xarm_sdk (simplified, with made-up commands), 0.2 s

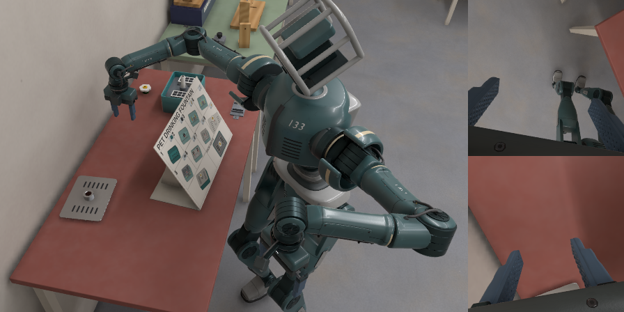R 367 -598 161, -1 1 -100, -61 79 2, 60. L 393 341 341, 0 0 -100, 0 -100 0, 110. Base. Camera 830 735 1268, -43 -58 -70, -82 57 3
right.set_servo_cartesian([366.5, -597.6, 160.8, 179.1, -0.1, -142.5])
right.set_gripper_position(461)
left.set_servo_cartesian([392.7, 340.5, 341.2, 179.9, 0.0, 0.1])
left.set_gripper_position(850)
base.move(0.0, 0.0, 0.0)

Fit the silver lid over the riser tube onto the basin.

right.set_servo_cartesian([424.6, -578.8, 166.8, 179.3, 0.1, -143.6])
left.set_servo_cartesian([392.7, 340.6, 341.2, 179.9, 0.0, 0.1])
